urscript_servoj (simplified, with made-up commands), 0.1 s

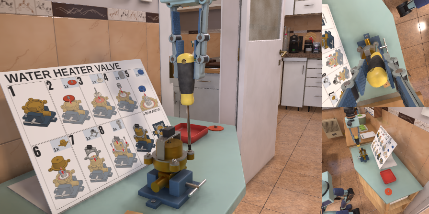R joints -16 11 12 88 -2 81 128, 437 200 1105, 0 0 -100, -98 18 0, 33. Torso joints 284. Base. Camera 240 718 1157, 44 -87 -23, -90 -44 -3
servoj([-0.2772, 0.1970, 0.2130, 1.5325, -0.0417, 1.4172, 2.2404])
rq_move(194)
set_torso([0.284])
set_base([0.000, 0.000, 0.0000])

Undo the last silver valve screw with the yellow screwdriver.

servoj([-0.1877, 0.2054, 0.3213, 1.5384, -0.0650, 1.4091, 1.7637])
rq_move(212)
